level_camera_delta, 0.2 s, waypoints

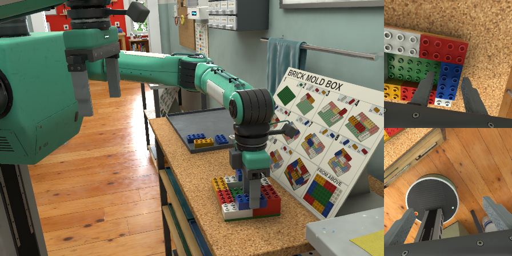R -167 145 584, 0 100 0, -18 0 -98, 110. L 112 403 665, 0 100 -1, 12 -1 -99, 44. Base. Camera 451, -2 33 94, 100 5 0

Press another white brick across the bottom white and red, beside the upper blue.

R500500500500500500500 L500497500 B500500500
